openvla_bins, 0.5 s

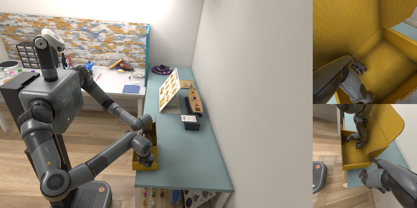R -81 340 987, -34 88 34, 60 -8 80, 4, tips 39 70 102, 33 140 99, 6 41 64, -13 38 60. L -78 294 1240, -52 69 50, -85 -46 -25, 62, tips 17 -7 123, 27 -85 125, 6 -87 124, -16 -87 121. Base. Camera 1838, 7 -83 -56

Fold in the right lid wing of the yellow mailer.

145 110 167 129 184 141 16 128 128 128 129 133 123 128 128 128 128 128 128 128 128 128 128 128 128 202 128 128 128 128 126 128 128 128 128 128 128 128 128 128 128
